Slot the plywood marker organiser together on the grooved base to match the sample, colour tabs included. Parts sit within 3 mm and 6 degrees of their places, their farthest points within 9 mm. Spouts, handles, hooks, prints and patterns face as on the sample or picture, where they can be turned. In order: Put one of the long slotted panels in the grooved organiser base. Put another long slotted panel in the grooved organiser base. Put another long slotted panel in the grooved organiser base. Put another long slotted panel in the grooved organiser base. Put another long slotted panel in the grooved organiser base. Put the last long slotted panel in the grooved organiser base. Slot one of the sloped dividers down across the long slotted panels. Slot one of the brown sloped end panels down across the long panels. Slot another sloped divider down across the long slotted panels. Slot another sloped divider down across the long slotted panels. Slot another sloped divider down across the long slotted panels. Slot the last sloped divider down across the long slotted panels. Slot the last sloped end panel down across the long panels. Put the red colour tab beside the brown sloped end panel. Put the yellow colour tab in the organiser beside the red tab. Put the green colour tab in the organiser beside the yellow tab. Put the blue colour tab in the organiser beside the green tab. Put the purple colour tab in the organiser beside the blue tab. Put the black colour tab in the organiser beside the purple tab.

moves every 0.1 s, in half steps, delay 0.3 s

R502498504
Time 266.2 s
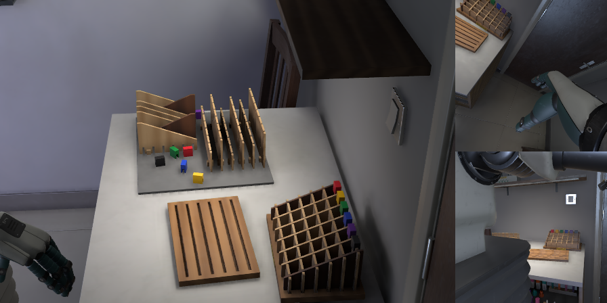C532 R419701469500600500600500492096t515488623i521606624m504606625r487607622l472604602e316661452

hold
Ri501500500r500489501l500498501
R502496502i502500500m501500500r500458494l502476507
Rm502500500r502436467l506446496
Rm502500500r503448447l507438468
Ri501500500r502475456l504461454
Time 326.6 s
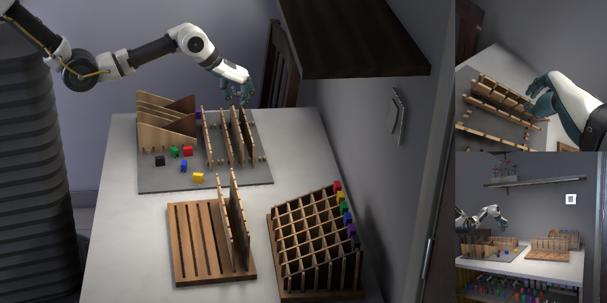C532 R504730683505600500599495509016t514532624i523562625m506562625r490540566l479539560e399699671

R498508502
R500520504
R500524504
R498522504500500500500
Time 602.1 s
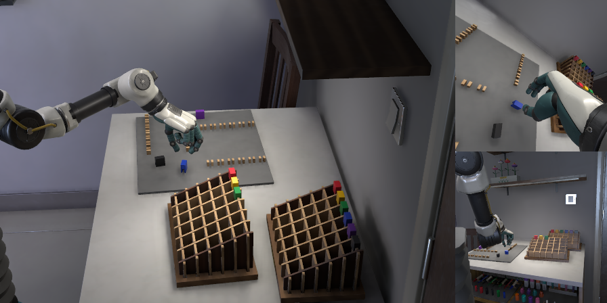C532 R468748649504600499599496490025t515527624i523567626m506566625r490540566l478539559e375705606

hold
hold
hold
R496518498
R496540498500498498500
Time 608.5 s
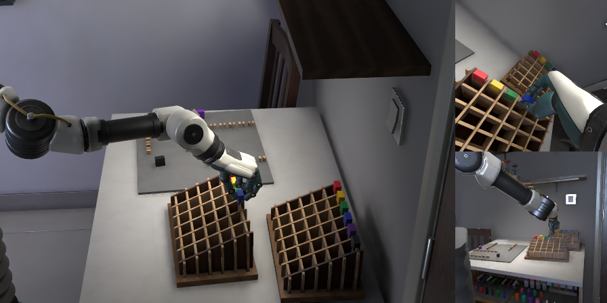C532 R506731572505600502598494517009t515533624i523557626m506557625r490543556l478542551e399676552

hold
R496496500
R496500500502498500500
R498502500502496500500
R498504500
R496504500
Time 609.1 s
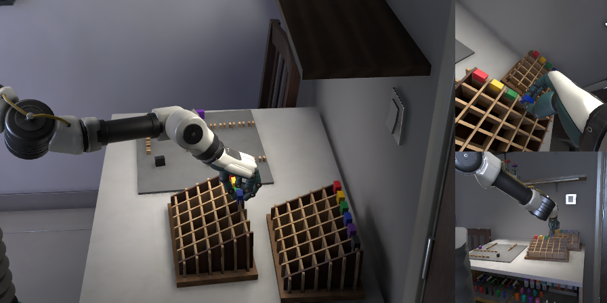C532 R505731572505600503598494517009t515533624i523557626m506557625r490543556l478542551e399675552

R494506502
R494506500
R496506500t502516495m500495498
R496508500
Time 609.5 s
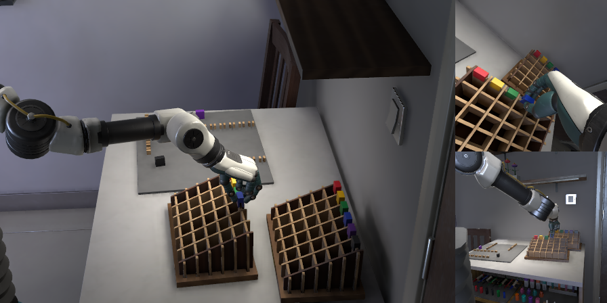C532 R506732572505600503598494518009t515533624i523557626m506557625r490543556l478542551e399676553

R496508500
R494510500
R494510500
R494510500
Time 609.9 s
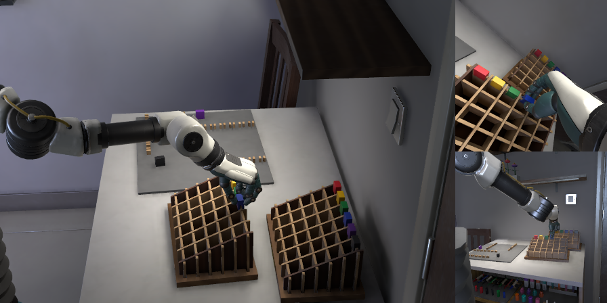C532 R506734572505600504598494518009t515534624i523557626m506557625r490543556l478542551e399677554

hold
hold
hold
R494504500
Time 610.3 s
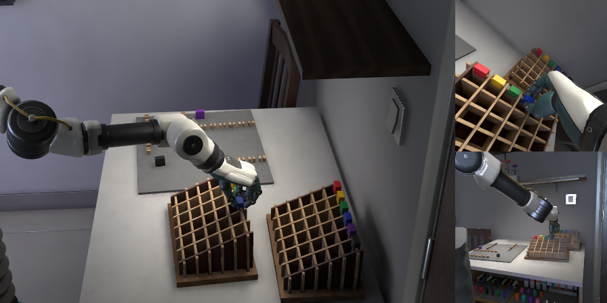C532 R506736572506600504598494518009t515534624i523557626m506557625r490543556l478542551e399678555

R496506500
hold
R494506500
hold
hold
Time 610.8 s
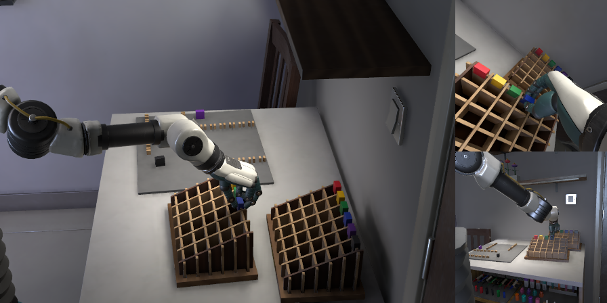C532 R506736572506600503598494518009t515534624i523557626m506557625r490543556l478542551e400678556

hold
R494506500500500502500t501508498i499495498m500497499
R494504500t500499500i500499500m500499500
Rt500498500i500502500m500502500
R494502500500500502500t500496500i500504500m500504500
R494498502t500493500i500510500m500509500r500499502l500499501
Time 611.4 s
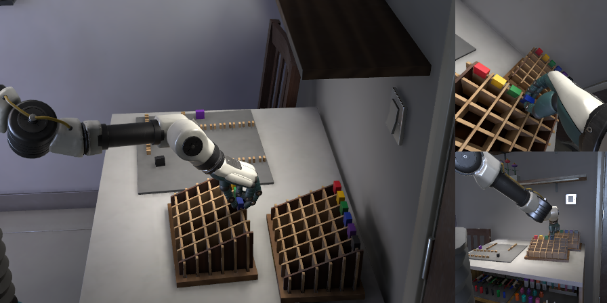C532 R506736572505600504598494518010t515533624i523558626m506558625r490543556l478542551e400678556

R494486502t500495500i500510499m500509500r500499504l501497503
R492464504500498500500i500505500m500505500l500499504
R491446512500494500500r500499506l500499503
R476452539500476500500l501499506
